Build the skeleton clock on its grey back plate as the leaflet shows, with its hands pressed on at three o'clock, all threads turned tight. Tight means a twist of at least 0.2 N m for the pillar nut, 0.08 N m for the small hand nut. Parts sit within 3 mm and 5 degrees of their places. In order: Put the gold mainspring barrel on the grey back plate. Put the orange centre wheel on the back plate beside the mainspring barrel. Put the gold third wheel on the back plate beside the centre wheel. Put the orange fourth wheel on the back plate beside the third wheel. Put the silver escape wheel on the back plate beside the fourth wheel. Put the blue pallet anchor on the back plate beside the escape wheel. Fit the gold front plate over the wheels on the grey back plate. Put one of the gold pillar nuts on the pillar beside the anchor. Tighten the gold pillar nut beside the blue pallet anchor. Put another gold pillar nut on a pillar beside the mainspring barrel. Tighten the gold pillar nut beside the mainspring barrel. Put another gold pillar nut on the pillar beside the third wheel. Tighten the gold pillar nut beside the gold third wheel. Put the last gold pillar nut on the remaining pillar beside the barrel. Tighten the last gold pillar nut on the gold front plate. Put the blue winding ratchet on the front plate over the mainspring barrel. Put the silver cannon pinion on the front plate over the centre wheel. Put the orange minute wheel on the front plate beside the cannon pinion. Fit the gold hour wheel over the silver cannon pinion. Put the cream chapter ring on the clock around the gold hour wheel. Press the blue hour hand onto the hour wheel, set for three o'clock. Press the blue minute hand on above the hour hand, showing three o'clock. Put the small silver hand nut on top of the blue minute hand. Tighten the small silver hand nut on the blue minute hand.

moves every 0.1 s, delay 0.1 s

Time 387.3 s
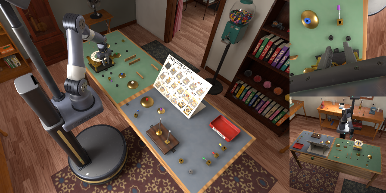C551 R419742537499600501427500431030e402623482

R526510454499496500500
R526510454499496499500
R526510454500496499500
R525510454500496500500
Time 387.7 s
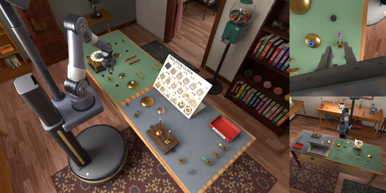C551 R430746518500600501432500427030e407620474

R526510454500496500500
R526510454499496499500
R526510454499496499500
R525510455500496500500
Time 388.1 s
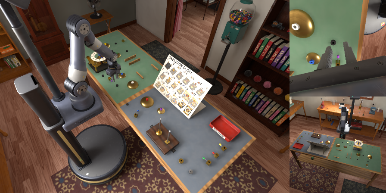C551 R441750498500600501436500423030e413619467

R526510455500496500500
R526510454499496499500
R527511454499496499500
R526511455500496500500
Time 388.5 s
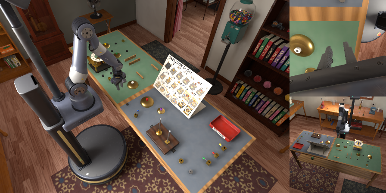C551 R452754479500600501441500419030e420620460

R526510456500496500500
R523508461499497500500
R518507469499497499500
R512505480
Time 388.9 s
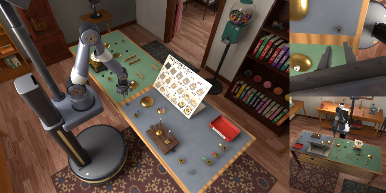C551 R462758461499600501445500416030e429622452

hold
R502501498
hold
hold
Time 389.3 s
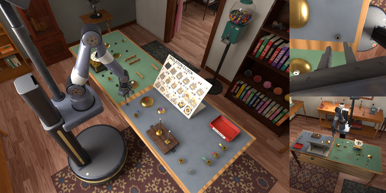C551 R464758458500600500446500416030e432623450

hold
hold
R500502500
hold
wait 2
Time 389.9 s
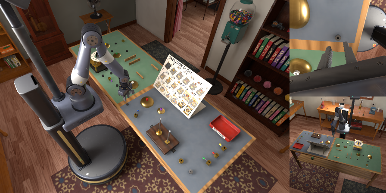C551 R465759458500600500446500416030e432623450

R500511499
R500522499500500501500
R500529499
R500529498
R500524498
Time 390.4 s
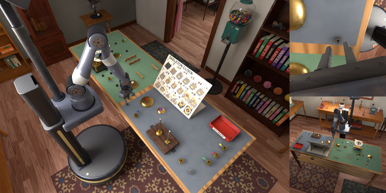C551 R465766458499600500446500416030e440628452

R500519499
R500515499
R500512499
R500507499
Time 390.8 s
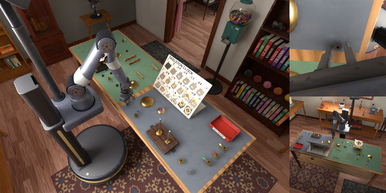C551 R465775458499600500446500416030e448634453

hold
R500501500
R500501500500500500482
hold
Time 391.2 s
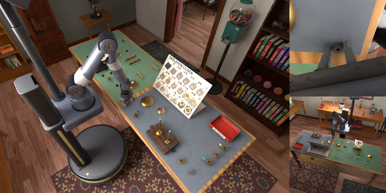C551 R465776458499600500446500416030e450636454

hold
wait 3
R499501499500500500492
hold
hold
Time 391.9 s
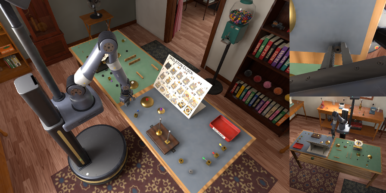C551 R465777458499600500446500416019e450636454

hold
R500489499
R500475500
R497462503500498500500
R494457508500495500500
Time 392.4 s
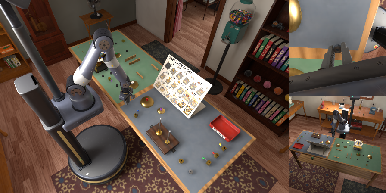C551 R465769458499600500446500416019e445631453

R487466519500489500500
R481480530501484500500
R479490536501482500500
R479492537500481501500
